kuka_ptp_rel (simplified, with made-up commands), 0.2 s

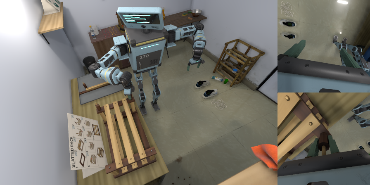R joints 104 55 -81 102 91 -98 161, 478 -305 262, 0 0 -100, -91 41 0, 29. L joints 116 101 -117 134 -103 80 -145, 261 435 135, 0 0 -100, 0 -100 0, 110. Torso joints 484. Base. Camera 1133 -357 1084, -63 12 -77, 30 95 -9

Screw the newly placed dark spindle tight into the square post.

R: PTP_REL {A1 -0.04, A2 0.00, A3 0.06, A4 -0.01, A5 0.03, A6 -0.02, A7 0.95}
R: GRIP(25.1)
